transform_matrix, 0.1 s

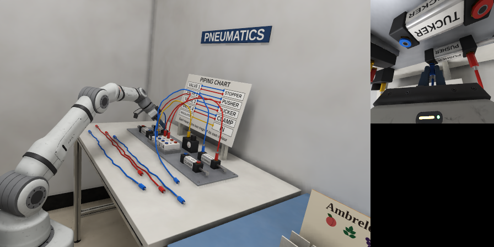R 839 -43 890, 42 -53 -73, 80 60 2, 13. Base. Camera -343 -658 1240, 90 37 -24, 40 -91 11
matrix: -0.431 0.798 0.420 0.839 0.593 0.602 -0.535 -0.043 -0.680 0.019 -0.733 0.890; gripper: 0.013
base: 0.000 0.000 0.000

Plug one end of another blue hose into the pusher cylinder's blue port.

matrix: -0.447 0.801 0.398 0.840 0.602 0.599 -0.528 -0.043 -0.662 0.003 -0.750 0.871; gripper: 0.000
